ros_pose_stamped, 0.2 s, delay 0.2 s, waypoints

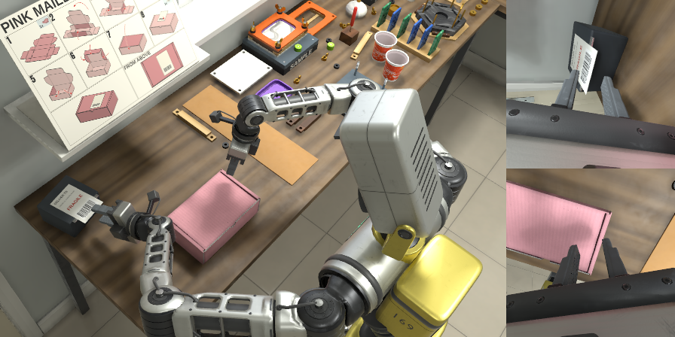R 508 -41 150, 9 17 -98, 50 -86 -10, 34. L 669 283 85, 90 23 -38, -37 -10 -93, 34. Base. Camera -48 621 1303, 35 -48 -80, -74 -67 8
right_pose: {position: {x: 0.5082, y: -0.0409, z: 0.1499}, orientation: {x: -0.962, y: -0.257, z: -0.065, w: 0.072}}
right_gripper: {position: 0.0343}
left_pose: {position: {x: 0.6690, y: 0.2835, z: 0.0850}, orientation: {x: -0.657, y: 0.508, z: -0.341, w: 0.441}}
left_gripper: {position: 0.0340}
base: {forward: 0.0000, left: 0.0000, turn_left: 0.000}

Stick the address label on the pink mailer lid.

right_pose: {position: {x: 0.5087, y: -0.0411, z: 0.1498}, orientation: {x: -0.961, y: -0.259, z: -0.066, w: 0.071}}
left_pose: {position: {x: 0.6875, y: 0.2869, z: 0.0870}, orientation: {x: -0.657, y: 0.506, z: -0.343, w: 0.441}}
left_gripper: {position: 0.0000}
